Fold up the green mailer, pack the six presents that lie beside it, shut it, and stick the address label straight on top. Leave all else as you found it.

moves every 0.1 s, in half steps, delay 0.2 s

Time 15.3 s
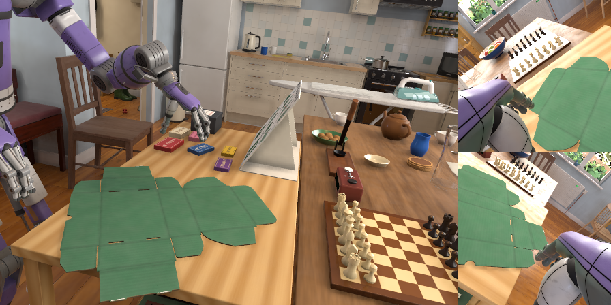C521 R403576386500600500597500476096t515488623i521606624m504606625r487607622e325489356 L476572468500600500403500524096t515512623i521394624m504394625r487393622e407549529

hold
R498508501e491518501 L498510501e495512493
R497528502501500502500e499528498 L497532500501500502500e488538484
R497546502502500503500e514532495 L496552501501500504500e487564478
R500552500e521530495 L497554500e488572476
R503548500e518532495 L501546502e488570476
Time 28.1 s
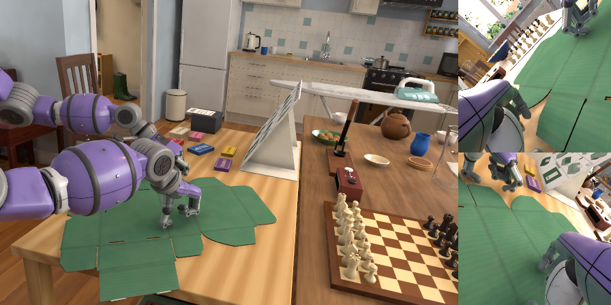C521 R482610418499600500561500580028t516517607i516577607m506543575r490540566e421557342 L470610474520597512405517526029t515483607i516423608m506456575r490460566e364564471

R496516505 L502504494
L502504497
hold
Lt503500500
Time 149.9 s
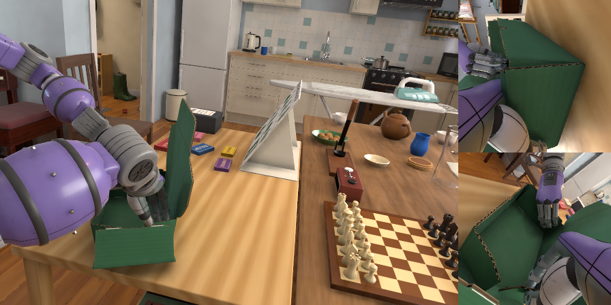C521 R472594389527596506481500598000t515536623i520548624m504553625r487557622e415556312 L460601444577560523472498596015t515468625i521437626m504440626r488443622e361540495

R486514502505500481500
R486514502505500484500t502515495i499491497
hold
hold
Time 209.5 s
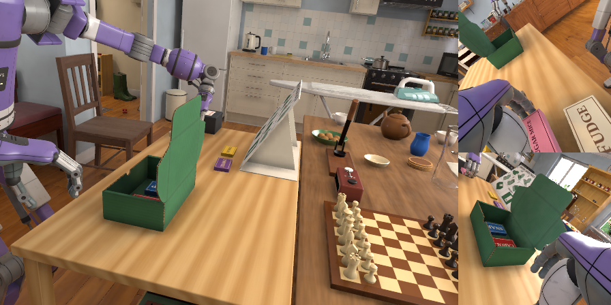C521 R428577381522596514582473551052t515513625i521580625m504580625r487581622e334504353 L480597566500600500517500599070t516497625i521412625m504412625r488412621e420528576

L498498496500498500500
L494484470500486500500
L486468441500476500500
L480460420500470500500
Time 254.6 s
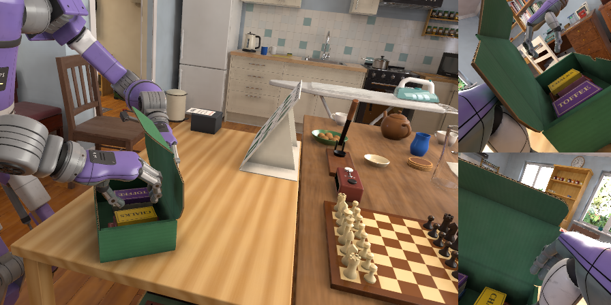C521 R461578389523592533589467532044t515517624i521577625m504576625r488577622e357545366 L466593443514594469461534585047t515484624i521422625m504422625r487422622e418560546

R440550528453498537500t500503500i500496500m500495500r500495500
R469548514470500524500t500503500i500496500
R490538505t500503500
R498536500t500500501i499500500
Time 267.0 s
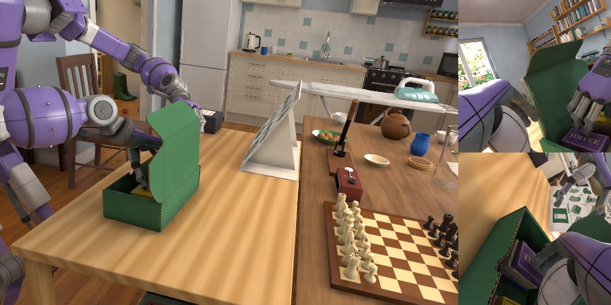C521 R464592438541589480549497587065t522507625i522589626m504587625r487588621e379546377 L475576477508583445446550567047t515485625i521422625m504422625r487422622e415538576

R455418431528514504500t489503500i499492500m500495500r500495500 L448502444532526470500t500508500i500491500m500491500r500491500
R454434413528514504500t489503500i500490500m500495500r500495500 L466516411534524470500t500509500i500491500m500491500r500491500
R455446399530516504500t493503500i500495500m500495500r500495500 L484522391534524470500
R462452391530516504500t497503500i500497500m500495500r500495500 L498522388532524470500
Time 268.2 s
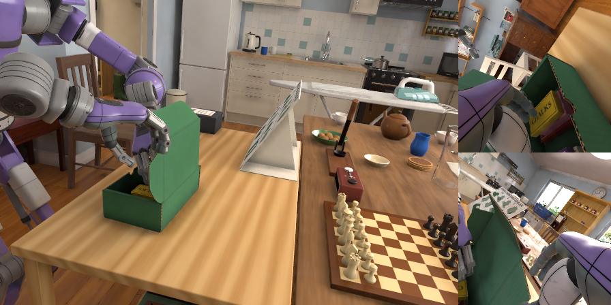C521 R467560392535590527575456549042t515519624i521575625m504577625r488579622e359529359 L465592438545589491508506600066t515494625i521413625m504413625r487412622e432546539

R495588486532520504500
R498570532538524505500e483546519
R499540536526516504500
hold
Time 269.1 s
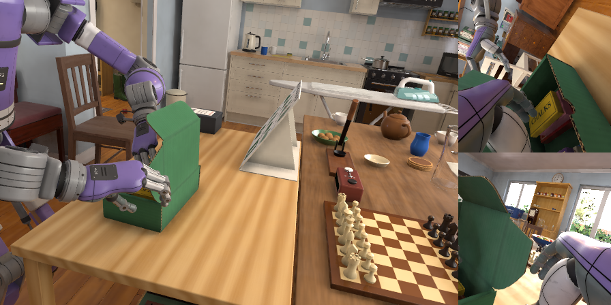C521 R469579388538580547584449518047t515516624i521578625m504578625r488579622e359543366 L464592438545589491508506599066t515494625i521413625m504413625r487412622e432546539

hold
R495500510 L502516502
R491500517500502500500 L504530504
R487502515 L502524504
R483502509 L502520504
R471502512 Lt504499500
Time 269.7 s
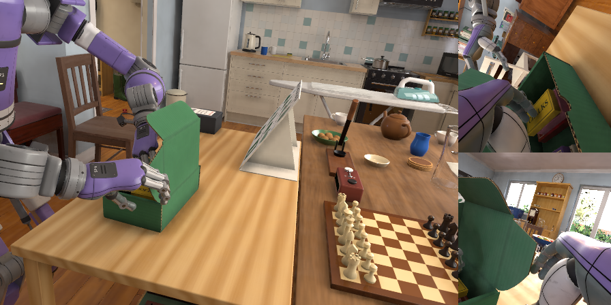C521 R468579389538580547584449518047t515516624i521578625m504578625r488579622e358543365 L465594438546588491508506599067t513495624i521413625m504413625r487412622e431547539

R455498515 Lt505499500i501500500
R450498523 Lt506499500
R458498533i500498500 Lt506499501i502500501
R475494548 Lt507498501
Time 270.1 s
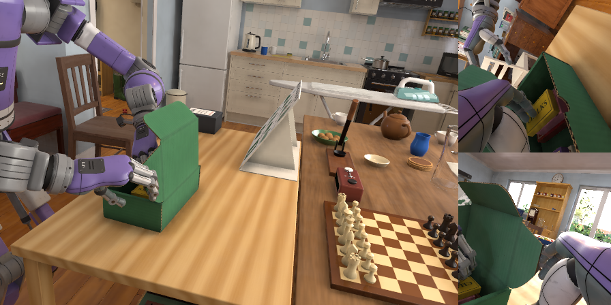C521 R461579392539580546584449517047t515516624i521579625m504578625r488579622e351542363 L464594438546588491508506599067t512495624i520412625m504413625r487412622e431547539

R492486558 Lt508498501
R512478559e521476491 Lt508498501
R524480552i501500500e535476492 Lt508498501
R522486532e526488498 Lt508498501i502500500
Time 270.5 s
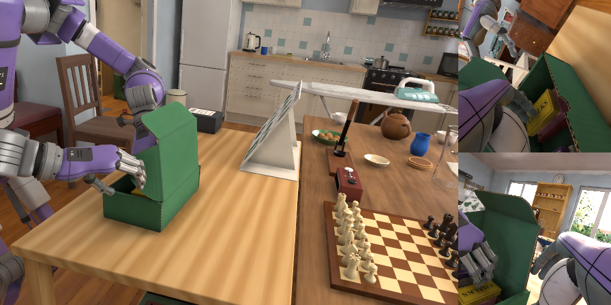C521 R455578401539580546584449517046t515516624i520577625m504578625r488579622e345538360 L465594438546588491508506599067t512495624i521413626m504413625r487412622e431547539

R510496507i501502500e508498501 Lt509498501
R496508468i501503500e486512505 Lt509498501
R490516441i501504500e474524506 Li501500500
R491514453e480518505 Lt509498500
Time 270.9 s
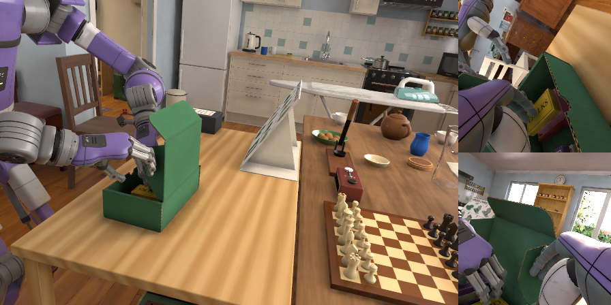C521 R458575408539580547584449517045t515516624i521575625m504578625r488579622e350535360 L465594438546588491508506599067t513494624i522412626m504413625r487412622e431547539

R499506482e494506502
R504500496500500498500 Lt510498500
L500520504
Ri500500501 L500520504500500502500
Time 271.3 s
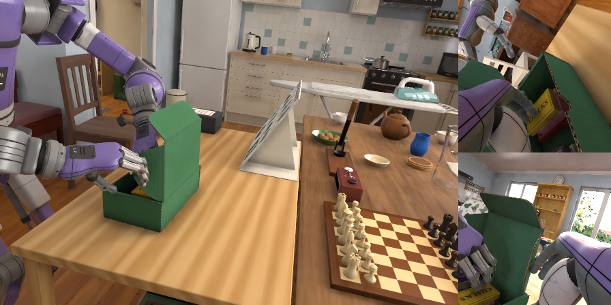C521 R456577399539580547584449518047t515516624i522578625m504578625r488579622e347538361 L465594438546588491508506599067t514494624i522412625m504413625r487412622e431547539

Ri499499501 Lt510498501i500501500
hold
Lt511497501
R504502498500500502500
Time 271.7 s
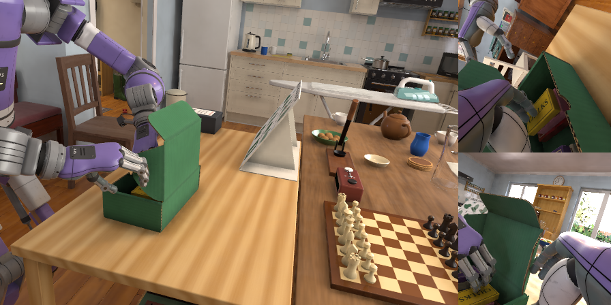C521 R456577399539579547584448518047t515516624i521578626m504578625r488579622e346539361 L465594438547588491509506599067t514494624i521412625m504413625r487412622e431547539

Ri500500499
Lt511498500
Li500501500
R502502500 Lt512498500
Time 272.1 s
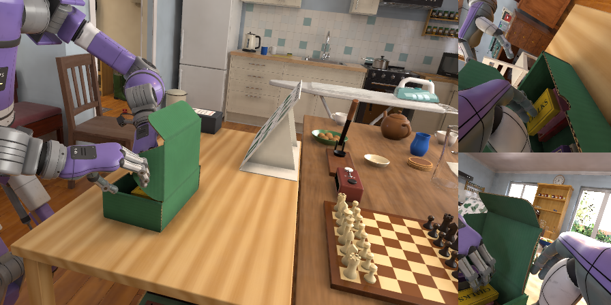C521 R456577399539579547584449518047t515516624i521577625m504578625r488579622e347539361 L465594438547588491509505600067t514494625i521412625m504413625r487412622e431547539

R517488489508496497500 L500506504
R542464469527488492500 L500482504
R561448464539480489500 L496456524492496505500t511499500
R566446477543478485500 L496438560479486507500t501500500
R553458494535484488500 L497442594471478508500t492496500i500505500m500505500r500505500
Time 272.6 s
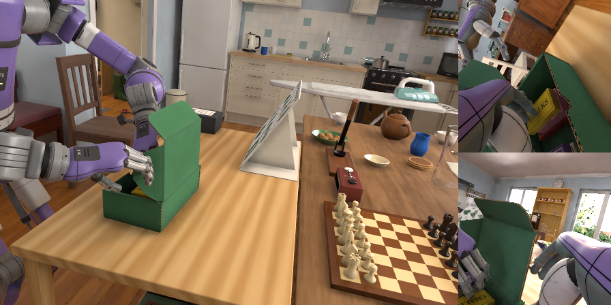C521 R460574397538574555582445516047t515516624i521578625m504578625r488579622e350543363 L465592439546589492509505600065t522493625i521413625m504413625r487412622e432546539

R524482504516492495500 L502458610469476510500t491496500
R506496500e510494501 L508466615471478510500t493496500i500505500m500505500r500505500
L510470617471478510500t497496500i500505500m500505500r500505500
L518470614469476510500i500505500m500505500
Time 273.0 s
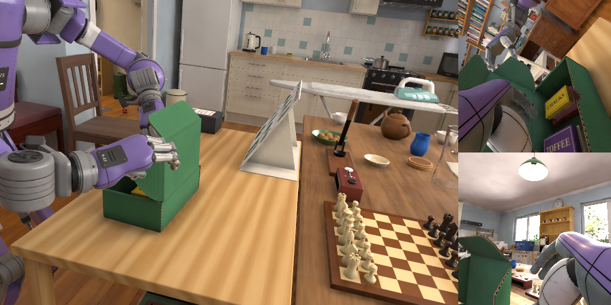C521 R471564395535556575576436512047t515516624i521578625m504578625r488579622e366548372 L464581456543588482495523597058t518489625i521417625m504416625r487416622e425543560

L530466608467474510500t500497500i500503500
L553468580465470512500t500493499i500505500m500502500
L577476523463468511500t500499500i500501500
L578488473459468511500i500499500
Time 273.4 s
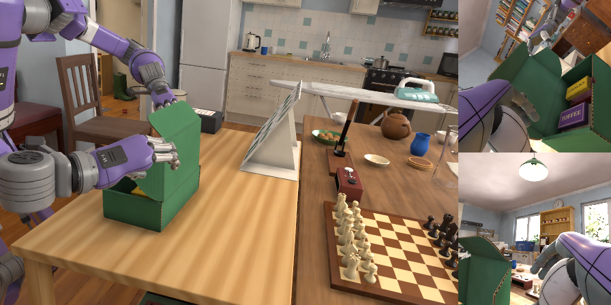C521 R471564395536556575576436512047t515516624i521578625m504578625r488579622e366548371 L468574479541586469476543587049t515486625i521422625m504422625r487421622e411534582

L550502445459468511500
L523508454467472510500
L507506480486484505500
L502502494
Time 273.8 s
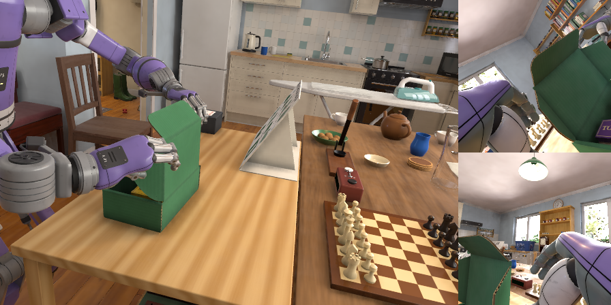C521 R471564395536556575576436512047t515516624i521578625m504578625r488579622e366548371 L482570477542578455454562564046t515484625i521423625m504423625r487421622e408547576

hold
hold
hold
hold
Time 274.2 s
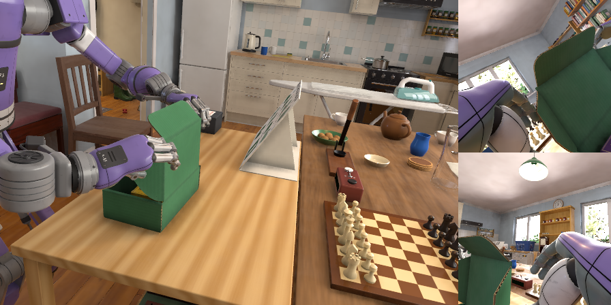C521 R471564395536556575576436512047t515516624i521578625m504578625r488579622e366548371 L483571474544576453448565556047t515484625i521422625m504423625r487421622e406554571

R498500502
hold
R498500500
hold
hold
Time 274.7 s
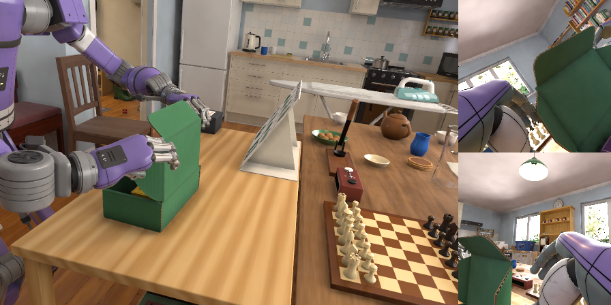C521 R470564395536556575576436512047t515516624i521578625m504578625r488579622e366548371 L483571474544576453448565556047t515484625i521422625m504423625r487421622e406554571

R502500532500502500500 L483500485
R504500562 L470500472
R507500571 L470500464498502500500
R504500558 L478500464
R481508545499500492500 L475510482500506500500
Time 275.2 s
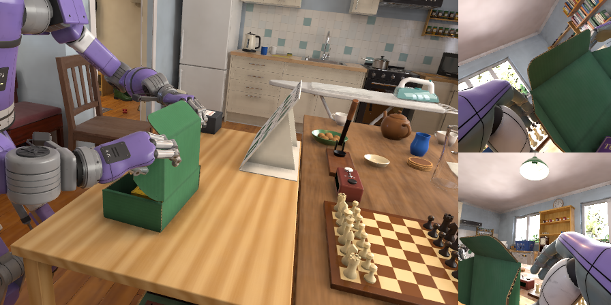C521 R471564401536556574576436511047t515516624i521578625m504578625r488579622e364549371 L480571471544576453448565556047t515484625i521422625m504423625r487421622e404557569

R454520527495500482500e448526504 L468520504502512500500
R442528520494500477500t502501500 L461528513500516500500
R451528517493500479500 L467530514500514500500
R471522512497500488500t502501500 L479522509i501498500
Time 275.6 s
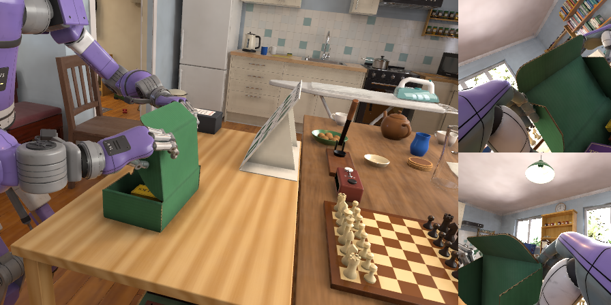C521 R467566411540555573572432513047t513515624i521578625m504578625r488579622e359553372 L474573468542576451451565559046t515484625i521423625m504423625r487421622e402558568

R490512505i501497500 L494508504500504500500
Rt502500500
Ri501496500
R496504504500500498500i500495500 L498502500
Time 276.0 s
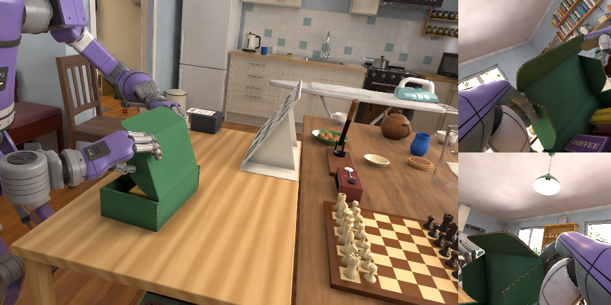C521 R460570413546553571565425514048t514516624i521580625m504578625r488579622e352558375 L469577469539576448455565561046t515484625i521423625m504423625r487421622e401555573

R483516507500498494500 L492512503500506500500i500498501
R471526512499494490500i500494500e480530527 L483522507500512500500
R471530508484480493500e503510510 L481530511500514500500i500497501
R480526503470466500500i500493500 L483532509500512502500
